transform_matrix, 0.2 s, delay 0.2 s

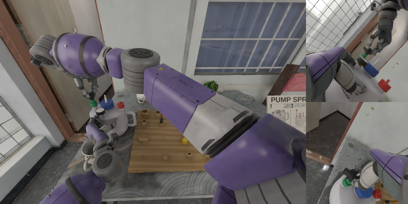R 712 -203 219, 0 -1 -100, 52 -85 0, 18, tips 13 29 124, 22 62 125, 8 62 125, -10 43 56. L 593 -201 132, 60 -79 -12, -79 -57 -21, 41, tips 16 -8 124, 15 -85 125, 6 -44 74, -10 -40 66. Base. Head -48 31. Camera 182 -67 443, 58 -64 -51, -74 -67 0
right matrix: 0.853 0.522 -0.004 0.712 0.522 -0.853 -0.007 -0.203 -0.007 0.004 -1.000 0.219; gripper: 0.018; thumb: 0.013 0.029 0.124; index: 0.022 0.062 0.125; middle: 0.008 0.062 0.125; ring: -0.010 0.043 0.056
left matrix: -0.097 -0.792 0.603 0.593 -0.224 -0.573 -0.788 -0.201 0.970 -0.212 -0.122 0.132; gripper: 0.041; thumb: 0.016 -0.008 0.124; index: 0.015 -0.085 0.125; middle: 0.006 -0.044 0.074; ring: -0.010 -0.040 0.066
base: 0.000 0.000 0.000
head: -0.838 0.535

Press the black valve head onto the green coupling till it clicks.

right matrix: 0.826 0.564 -0.004 0.711 0.564 -0.826 -0.007 -0.203 -0.007 0.004 -1.000 0.220; gripper: 0.002; thumb: 0.018 0.066 0.107; index: 0.021 0.044 0.118; middle: 0.005 0.043 0.115
left matrix: -0.084 -0.793 0.603 0.594 -0.222 -0.575 -0.787 -0.201 0.971 -0.200 -0.128 0.129; gripper: 0.039; thumb: 0.018 -0.010 0.124; index: 0.012 -0.082 0.125
head: -0.836 0.535
